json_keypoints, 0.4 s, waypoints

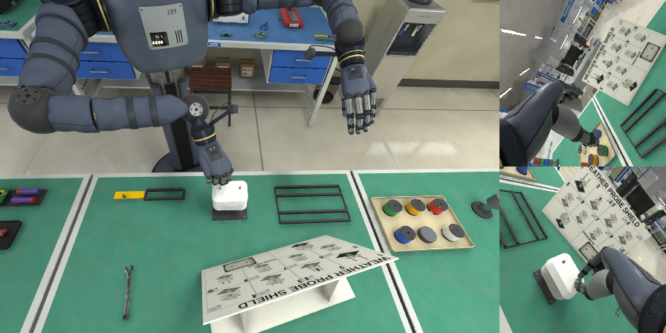R 546 0 177, -1 0 -100, 99 13 -1, 0, tips 15 35 124, 16 55 125, 7 45 63, -10 42 56, -22 41 51. L 610 348 346, 42 10 -90, -77 56 -30, 92, tips 15 6 124, 21 -101 125, 4 -100 126, -12 -101 122, -27 -97 106. Camera 901 -137 763, -50 32 -80, 45 89 8
{"right": {"points": [546.4, 0.9, 296.9, 535.7, -0.8, 177.0, 555.7, 1.7, 176.8], "thumb": [15.1, 34.9, 124.2], "index": [16.1, 55.3, 125.4], "middle": [6.6, 44.9, 63.2], "ring": [-10.1, 42.0, 56.1], "little": [-21.7, 41.4, 50.8]}, "left": {"points": [559.7, 335.9, 454.4, 566.8, 378.8, 329.3, 653.3, 316.4, 362.8], "thumb": [14.6, 6.4, 124.3], "index": [21.0, -100.7, 125.1], "middle": [4.0, -100.0, 125.6], "ring": [-12.5, -100.9, 121.6], "little": [-27.0, -96.8, 106.1]}}

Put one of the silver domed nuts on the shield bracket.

{"right": {"points": [570.2, 43.3, 293.7, 560.3, 42.2, 173.7, 580.1, 44.7, 173.7], "thumb": [16.0, 42.9, 122.0], "index": [17.0, 46.8, 122.6], "middle": [6.6, 44.9, 63.1], "ring": [-10.5, 41.5, 56.7], "little": [-21.3, 41.4, 50.8]}, "left": {"points": [559.6, 335.6, 455.0, 567.0, 378.2, 330.0, 652.9, 316.0, 363.4], "thumb": [14.6, 6.3, 124.3], "middle": [4.0, -100.2, 125.5], "ring": [-12.4, -100.4, 121.4], "little": [-27.6, -99.8, 104.9]}}
